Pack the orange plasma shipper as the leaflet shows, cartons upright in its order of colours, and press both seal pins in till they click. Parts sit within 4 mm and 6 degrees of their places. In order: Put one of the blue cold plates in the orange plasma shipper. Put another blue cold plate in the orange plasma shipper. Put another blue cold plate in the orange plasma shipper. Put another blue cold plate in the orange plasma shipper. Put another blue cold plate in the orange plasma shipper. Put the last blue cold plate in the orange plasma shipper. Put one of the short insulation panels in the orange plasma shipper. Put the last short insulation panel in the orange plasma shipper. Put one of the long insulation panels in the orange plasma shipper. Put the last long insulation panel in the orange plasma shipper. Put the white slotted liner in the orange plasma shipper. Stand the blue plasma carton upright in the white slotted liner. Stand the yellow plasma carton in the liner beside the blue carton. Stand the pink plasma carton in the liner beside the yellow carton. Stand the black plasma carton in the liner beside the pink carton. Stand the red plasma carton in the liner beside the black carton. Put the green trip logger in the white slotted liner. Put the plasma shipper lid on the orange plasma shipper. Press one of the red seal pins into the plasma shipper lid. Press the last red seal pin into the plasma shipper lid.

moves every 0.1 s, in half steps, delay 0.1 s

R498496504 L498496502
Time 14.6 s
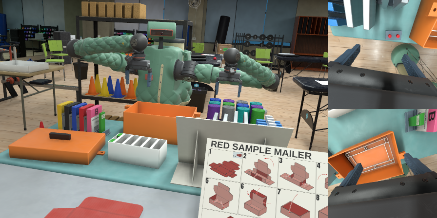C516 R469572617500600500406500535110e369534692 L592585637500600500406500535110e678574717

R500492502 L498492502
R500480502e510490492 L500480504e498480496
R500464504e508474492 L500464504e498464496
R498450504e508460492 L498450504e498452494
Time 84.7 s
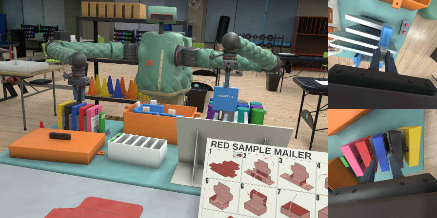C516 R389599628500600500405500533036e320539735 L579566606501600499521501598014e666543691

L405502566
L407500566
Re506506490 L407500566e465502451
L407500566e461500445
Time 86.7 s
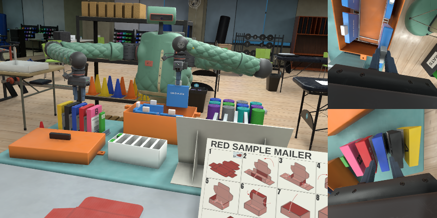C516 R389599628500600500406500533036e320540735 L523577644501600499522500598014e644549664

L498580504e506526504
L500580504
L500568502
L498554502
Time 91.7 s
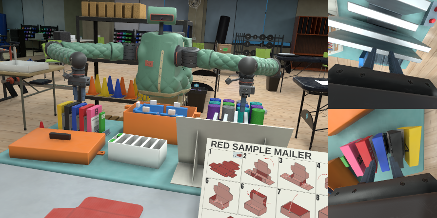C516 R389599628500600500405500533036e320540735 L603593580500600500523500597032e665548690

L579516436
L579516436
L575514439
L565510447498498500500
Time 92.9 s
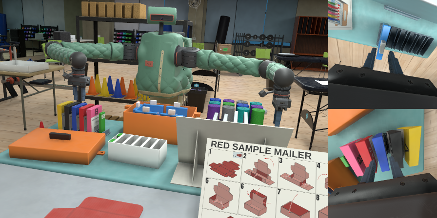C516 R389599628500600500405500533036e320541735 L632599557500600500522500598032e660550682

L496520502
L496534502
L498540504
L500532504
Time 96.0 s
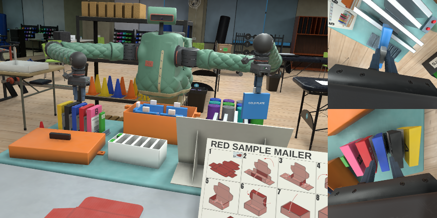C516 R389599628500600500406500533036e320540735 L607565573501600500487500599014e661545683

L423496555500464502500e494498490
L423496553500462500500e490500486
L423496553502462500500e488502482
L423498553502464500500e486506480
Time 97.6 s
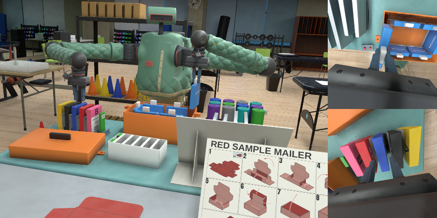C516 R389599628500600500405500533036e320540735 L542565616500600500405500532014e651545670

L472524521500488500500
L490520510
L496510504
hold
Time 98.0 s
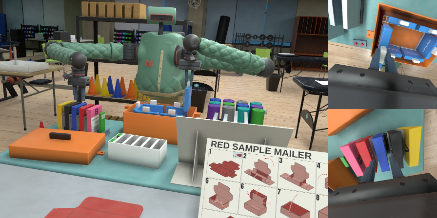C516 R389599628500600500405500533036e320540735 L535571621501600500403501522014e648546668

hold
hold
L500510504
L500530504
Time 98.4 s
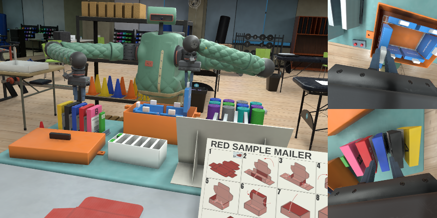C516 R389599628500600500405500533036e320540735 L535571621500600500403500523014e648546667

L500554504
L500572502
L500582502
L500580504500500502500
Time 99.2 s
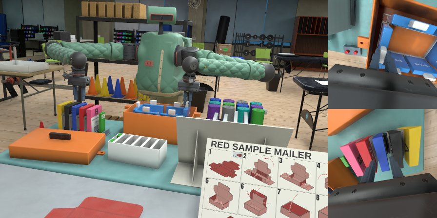C516 R389599628500600500406500533036e320540735 L535599621499600500403500523014e651553671

L498518502
L500514504
L500506504
hold
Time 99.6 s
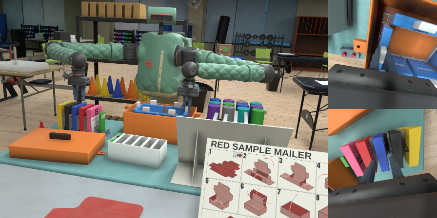C516 R389599628500600500405500533036e320540735 L535605621499600500403499523014e651555672

hold
L498498502500500498510
hold
L500498502500500500500
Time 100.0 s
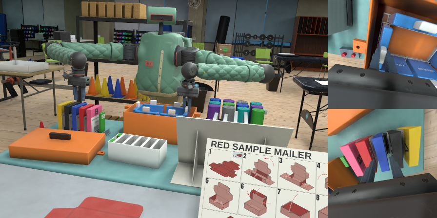C516 R389599628500600500406500533036e320540735 L535605621500600500403500523017e651555671

hold
L500490504
L498476504
L502456500
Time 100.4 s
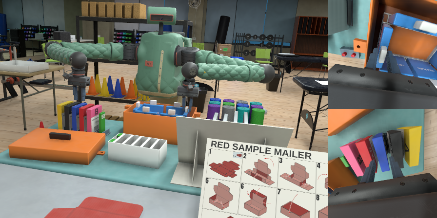C516 R389599628500600500405500533036e320540735 L535605621500600500403500523024e651555671

L508432494
L528434483500500500512
L555456465500502500500
L573480453
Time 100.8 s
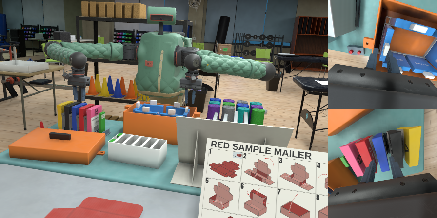C516 R389599628500600500405500533036e320540735 L540593618500600500403500523024e652552672

L579496450500502500500
L577508449
L577512449500502498500e516494518
L569514453500504498500
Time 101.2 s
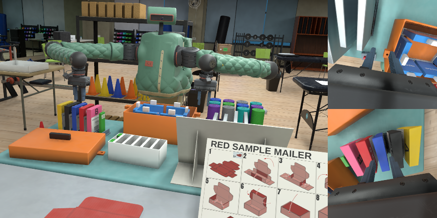C516 R389599628500600500406500533036e320540735 L557593606499600501403499525036e658551680

L557512463
L545512473
L528508483
L514502492
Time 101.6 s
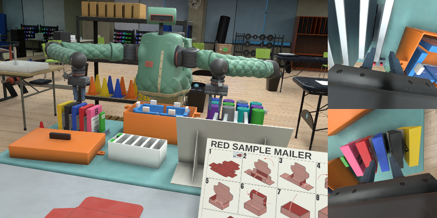C516 R389599628500600500406500533036e320541735 L569597598500600501403500526036e661550684

L504498498
hold
hold
hold
L498506504498502500500
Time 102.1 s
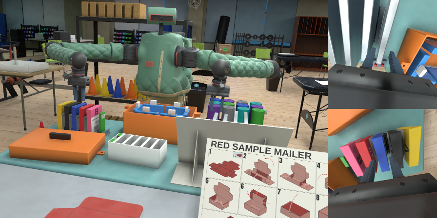C516 R389599628500600500405500533036e320541735 L570597597500600501403500526036e662550684

L498520504
L500534502
L500540502
L500532504
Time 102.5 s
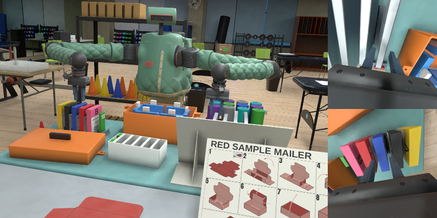C516 R389599628500600500405500533036e320541735 L570603597500600500404500527036e662551685

L498520502
L498508502
hold
hold
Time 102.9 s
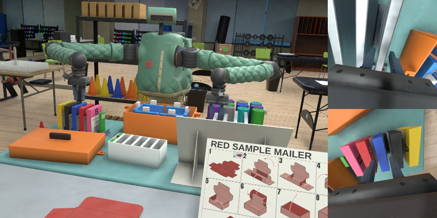C516 R389599628500600500405500533036e320541735 L570608597500600500404500527036e662552685

L500496502500500500464
hold
hold
hold
hold
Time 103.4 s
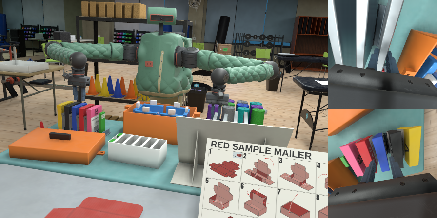C516 R389599628500600500405500533036e320541735 L570608597500600500404500527019e662552685

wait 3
L498478504
L498458504
L494428506
L486404508
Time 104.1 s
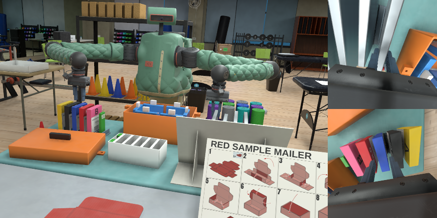C516 R389599628500600500405500533036e320541735 L570602598500600500404500527019e662552685

L472396515e481484472
L458396521e477482466
L452398523498498500500
L450402525
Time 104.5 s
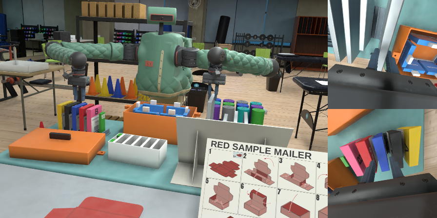C516 R389599628500600500406500533036e320541735 L563581601500600500404500527019e660548681

L445402527
L443408529
L431418533500498500500
L419434538
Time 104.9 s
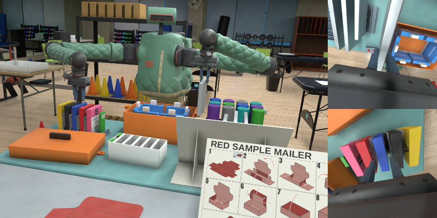C516 R389599628500600500405500533036e320541735 L551561606500600499403500526019e653545673

L407454544e439486439
L403474548e443484445
L403488548e441472449
L403494548500498500500e439476449
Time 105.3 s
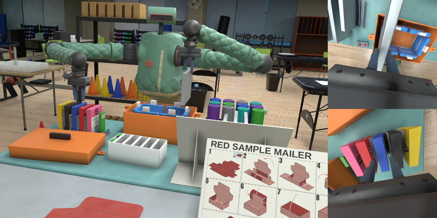C516 R388599628500600500405500533036e320540735 L531553615501600499403501525019e642541662

L399496550e429480445
L397500550e429470449
L399502548e425470451
L401502548500498502500e421482450
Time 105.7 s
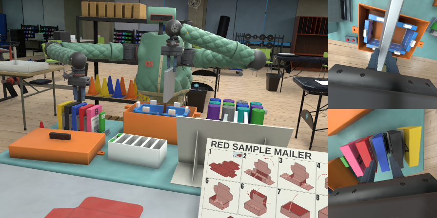C516 R389599628500600500405500533036e320540735 L509553625501600500403501524019e629534652

L399506550e411492448
L403504548e413492452
L401504548
L401506548
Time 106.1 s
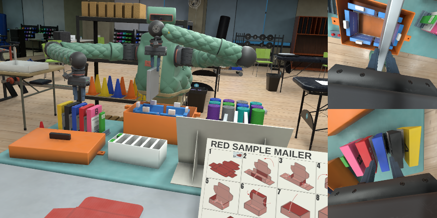C516 R388599628500600500405500533036e320540735 L487555636500600500403500523019e612530642

L401510548
L407516546502498500500
L435536533
L464554519500500502500e462524487
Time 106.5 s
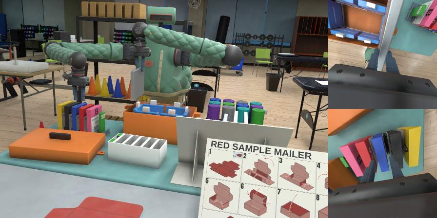C516 R388599628500600500405500533036e320540735 L465561646501600501403501522019e587530632

L488546510e488526494
L500528504e496524496
L504512502
hold
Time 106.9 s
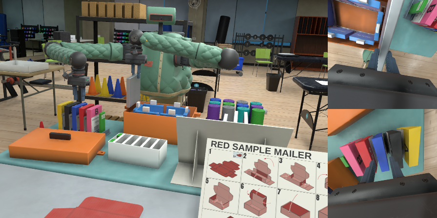C516 R388599628500600500405500533036e320540735 L463568647500600501403500523019e586532631

hold
hold
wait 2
L504498502
L504498500
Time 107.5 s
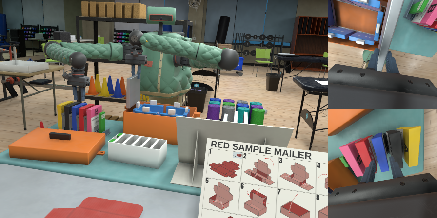C516 R388599628500600500406500533036e320540735 L463569647500600501403500523019e587533631

hold
L502496502
hold
hold
L502506502498500500500
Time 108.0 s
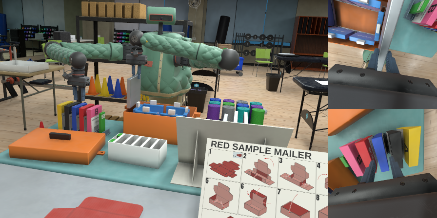C516 R388599628500600500405500533036e320540735 L464569647500600501403500523019e587533632

L504520502
L502534502
L502544502
L500558502
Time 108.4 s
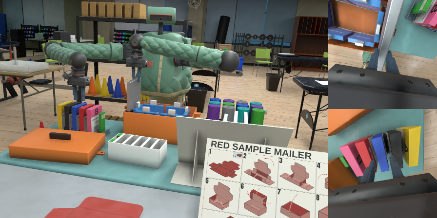C516 R388599628500600500405500533036e320540735 L464575647500600500403500523019e587535631

L500568502
L500570502e502542498
L500570502e500536498
L500560502
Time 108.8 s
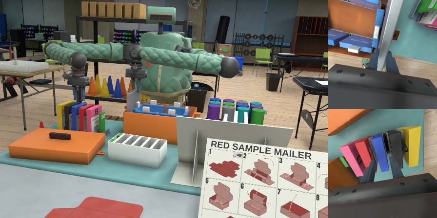C516 R388599628500600500405500533036e320540735 L464590647500600500403500523019e588543631

L502544502
L500528502
L502524504
L502520502
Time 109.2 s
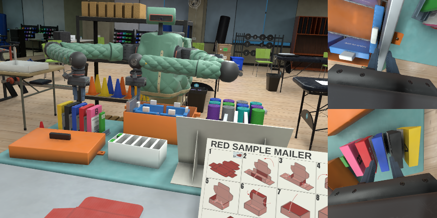C516 R388599628500600500405500533036e320540735 L463600647500600500403500523019e588549631

L502516500
hold
L502498502
hold
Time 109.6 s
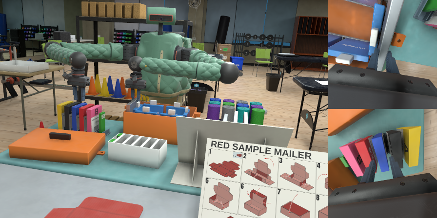C516 R388599628500600500405500533036e320541735 L464603647500600500403500523019e588551631

hold
L500500502500500500510
L500500502500500500508
hold
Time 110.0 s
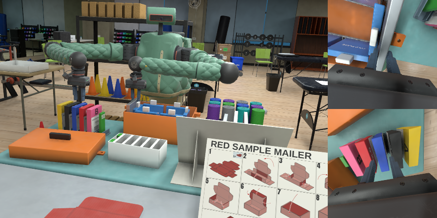C516 R388599628500600500405500533036e320541735 L463603647500600500403500523029e588551631

L502496502
L502494502
L502480502
L502462502
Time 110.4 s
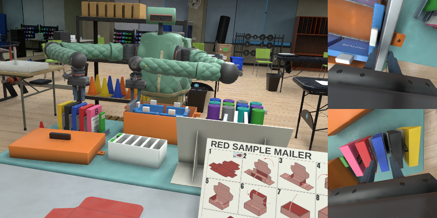C516 R388599628500600500405500533036e320541735 L463603647500600500403500523027e588551631

L510432498
L522410492500500500509
L544414483e538458513
L569428471
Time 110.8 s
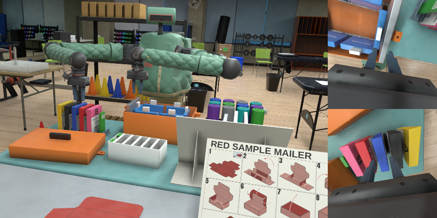C516 R388599628500600500405500533036e320541735 L467588645500600500403500523027e590545632

L587456464
L597480460
L599494458500502500500
L601500456e589506548
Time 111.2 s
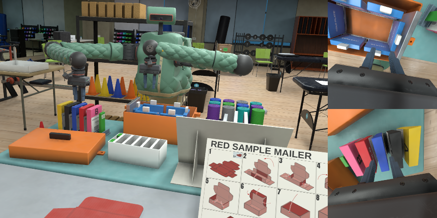C516 R388599628500600500406500533036e320540735 L486580637500600500403500523036e608540639

L601506458
L599508458
L597510458
L597514460
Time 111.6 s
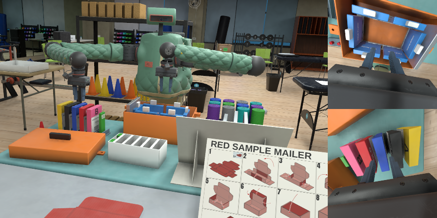C516 R389598628500600500406500533036e320541735 L510582626499600500403499524036e633543654

L599518458500502498500e563508551
L597518458
L597518458
L595518460
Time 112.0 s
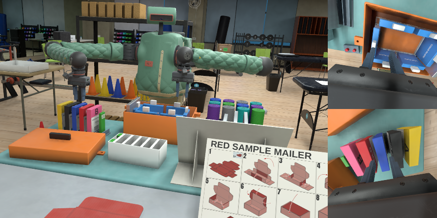C516 R389599628500600500405500533036e320540735 L530586617500600500403500525036e644544664

L595516460
L599516458
L595518460498502500500e535502541
L595516460e529498537
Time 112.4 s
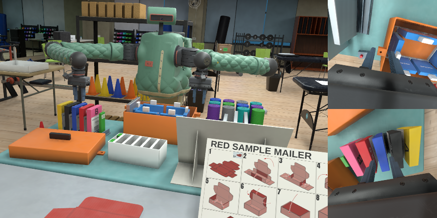C516 R389599628500600500406500533036e320541735 L551591608500600500403500525036e656546676

L597516460
L595518460
L583514464
L573512471500500498500
